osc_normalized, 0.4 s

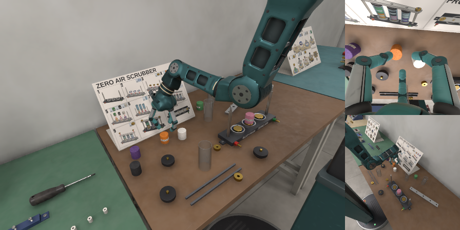R 450 120 881, 0 -1 -100, -45 -89 1, 50, tips 0 -34 152, 28 16 152, -29 17 152. Base. Camera -113 436 1336, 72 -45 -53, -57 -82 -8

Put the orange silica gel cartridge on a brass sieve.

[-0.005, 0.100, -0.050, 0.000, 0.000, 0.061, 0.32, 0.000, 0.000, 0.000, 0.000, 0.000, 0.000, 0.000, 0.000, 0.000, 0.000, 0.000, 0.000]
